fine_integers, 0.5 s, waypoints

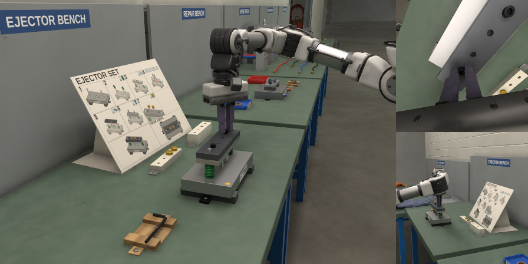R 611 343 136, -1 -1 -100, 49 87 -1, 12. Base. Camera 158 1130 435, 54 -78 -32, -83 -56 -2
61081,34257,13587,-7896,-30356,141,1184,0,0,0

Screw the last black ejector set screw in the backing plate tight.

61072,34347,13574,-23736,-20448,133,0,4,20,1
